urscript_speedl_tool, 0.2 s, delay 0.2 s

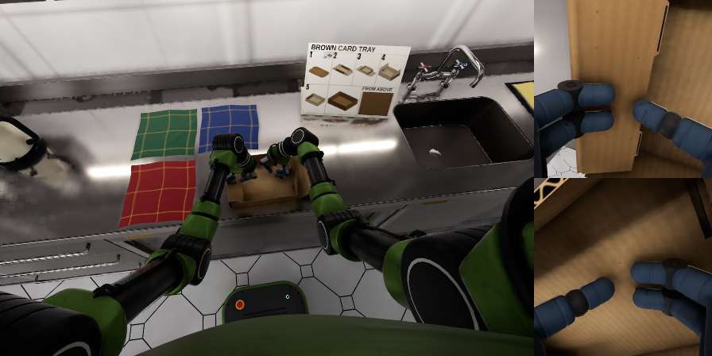R 27 867 501, -15 98 -13, 94 10 -33, 12, tips 0 -15 130, 12 14 130, -12 14 130. L -117 830 444, -30 95 -4, 94 30 14, 13, tips 0 16 129, 12 -14 130, -12 -14 130. Base. Camera 873, 0 88 48, 100 0 0

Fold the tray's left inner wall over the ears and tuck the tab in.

speedl(in_tool([0.000, 0.000, 0.000, 0.00, 0.00, 0.00]), a=5) # right
rq_move(215) # right
set_thumb([0.000, 0.000, 0.000]) # right
set_index([0.000, 0.000, 0.000]) # right
set_middle([0.000, 0.000, 0.000]) # right
speedl(in_tool([0.000, -0.010, 0.000, 0.32, -0.01, 0.01]), a=5) # left
rq_move(219) # left
set_thumb([0.000, 0.000, 0.000]) # left
set_index([0.000, 0.000, 0.000]) # left
set_middle([0.000, 0.000, 0.000]) # left
set_base([0.000, 0.000, 0.00])
